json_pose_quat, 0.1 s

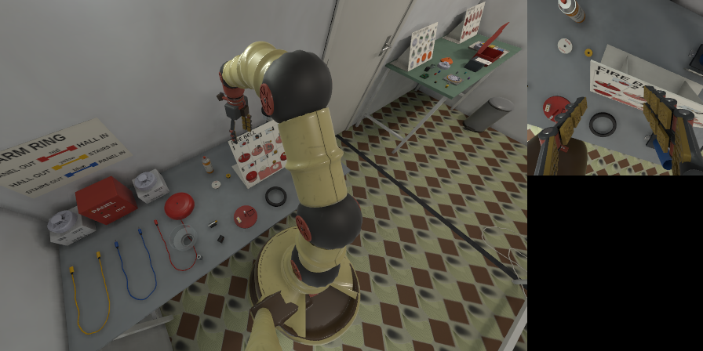R 635 -37 315, 0 -1 -100, 53 -85 1, 85. Base. Camera 40 159 932, 47 -25 -85, -46 -89 0
{"arm": {"position": [0.635, -0.037, 0.315], "rotation": [0.007, 0.962, 0.274, -0.001], "gripper": 0.085}, "base": [0.000, 0.000, 0.000]}

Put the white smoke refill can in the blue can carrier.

{"arm": {"position": [0.660, 0.010, 0.311], "rotation": [0.004, 0.949, 0.315, 0.002]}}
